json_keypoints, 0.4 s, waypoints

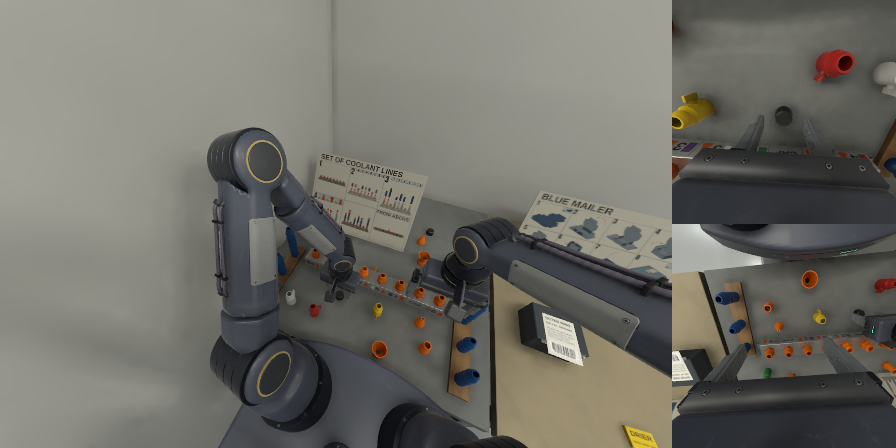R 320 -95 243, 0 0 -100, 0 100 0, 110. L 339 149 45, 0 0 -100, 0 100 0, 56. Base. Camera 44 32 742, 60 26 -75, 40 -92 0
{"right": {"points": [320.5, -95.3, 362.7, 320.2, -160.4, 242.7, 320.3, -30.4, 242.6]}, "left": {"points": [339.1, 148.5, 164.9, 339.0, 186.7, 44.9, 339.1, 110.7, 44.8]}, "base": [0.0, 0.0, 0.000]}

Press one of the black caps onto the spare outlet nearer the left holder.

{"right": {"points": [320.4, -95.3, 362.7, 320.2, -160.4, 242.8, 320.3, -30.4, 242.6]}, "left": {"points": [338.7, 149.1, 141.5, 338.9, 166.3, 21.4, 339.0, 130.4, 21.7]}, "base": [0.1, 0.0, 0.000]}
